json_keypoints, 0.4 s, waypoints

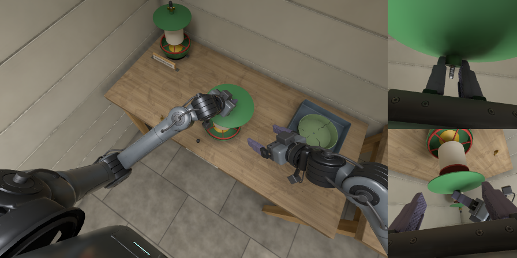R 497 -66 342, 36 61 -71, -87 50 0, 94. L 593 101 292, 74 -19 -65, 25 97 0, 24. Base. Camera 207 30 904, 31 19 -93, 54 -84 0
{"right": {"points": [454.6, -138.9, 426.8, 546.6, -94.2, 342.1, 448.0, -37.1, 341.8]}, "left": {"points": [504.6, 123.8, 369.4, 598.7, 122.0, 291.7, 587.6, 79.2, 291.8]}, "base": [0.0, 0.0, 0.000]}

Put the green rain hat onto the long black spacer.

{"right": {"points": [454.5, -139.1, 427.1, 546.5, -94.4, 342.3, 447.9, -37.2, 342.0]}, "left": {"points": [505.3, 124.3, 364.0, 596.4, 110.8, 286.4, 591.3, 91.3, 286.5]}, "base": [0.0, 0.1, 0.000]}
